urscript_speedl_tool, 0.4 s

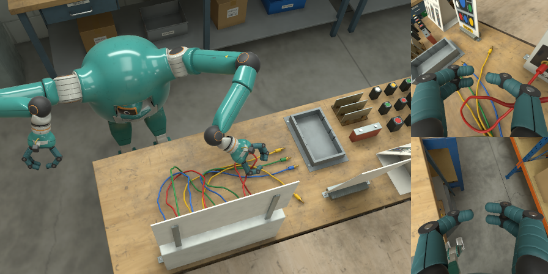R -571 1291 612, -13 82 -56, -98 -19 -4, 18, tips 0 -18 129, 12 17 131, -12 17 130. L 220 1347 657, 80 58 -18, -40 27 -88, 18, tips 0 18 130, 12 -17 130, -12 -17 131. Base. Camera 2390, 0 87 50, 100 0 0

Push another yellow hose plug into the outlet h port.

speedl(in_tool([0.000, 0.000, 0.000, 0.00, 0.00, 0.00]), a=5) # right
rq_move(217) # right
set_thumb([0.000, 0.000, 0.000]) # right
set_index([0.000, 0.000, 0.000]) # right
set_middle([0.000, 0.000, 0.000]) # right
speedl(in_tool([-0.063, -0.087, 0.078, 0.54, -0.17, -0.43]), a=5) # left
rq_move(218) # left
set_thumb([0.000, 0.000, 0.000]) # left
set_index([0.000, 0.000, 0.000]) # left
set_middle([0.000, 0.000, 0.000]) # left
set_base([0.000, 0.000, 0.000])
